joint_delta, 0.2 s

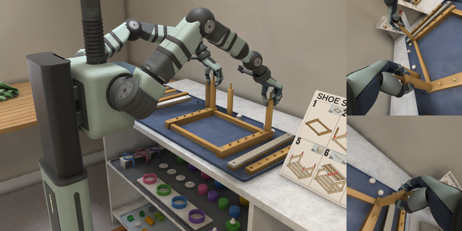R joints 138 7 6 86 19 -15 5, 635 -262 157, 0 0 -100, 95 -32 0, 18, tips 10 24 104, 21 54 106, 6 54 105, -8 36 47. L joints 119 11 36 58 5 -47 -67, 640 63 157, 1 0 -100, -40 92 -1, 18, tips 13 -24 104, 21 -55 106, 4 -54 105, -9 -37 47. Torso joints 676. Base. Camera -428 -1072 634, 55 75 -38, 80 -60 -2

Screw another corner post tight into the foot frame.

R499497501497504496505485t509526490i496482493m499489495r500500500 L490495496478486472482485t502473489i496516494m500513495r500500500 B500500500
